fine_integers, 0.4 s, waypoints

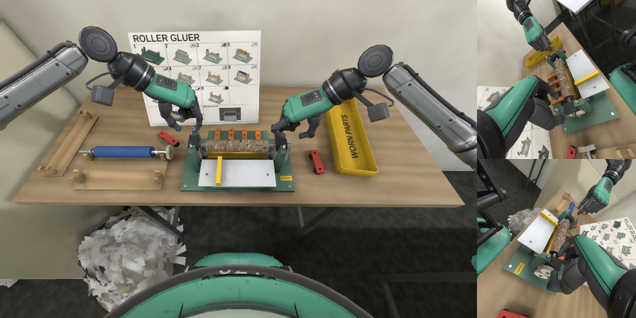R 433 -139 929, 0 1 -100, 0 100 1, 20, tips 17 22 106, 17 72 107, 6 43 74, -10 40 66, -21 39 60. L 451 134 954, 1 0 -100, -12 99 -1, 20, tips 15 -22 124, 15 -72 126, 6 -44 74, -10 -40 66, -22 -39 60. Base. Head 0 50. Camera 122 0 1299, 55 0 -83, 0 -100 0
43312,-13914,92896,-33,31374,227,2024,1654,2229,10645,1671,7156,10734,636,4349,7383,-962,4035,6635,-2139,3913,5963,45082,13366,95410,-1877,31282,-79,2032,1470,-2226,12401,1545,-7161,12565,629,-4355,7411,-986,-4009,6625,-2161,-3941,5995,0,0,0,23,8783

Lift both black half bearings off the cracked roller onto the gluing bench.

43146,-12207,91166,103,31379,36,2023,1661,2179,10655,1643,7191,10739,638,4350,7398,-964,4040,6659,-2141,3922,5947,44726,12929,91925,-43,31378,-12,1998,1466,-2204,12402,1482,-7092,12482,624,-4357,7423,-987,-4011,6634,-2146,-3941,6003,-8,4,0,28,8774
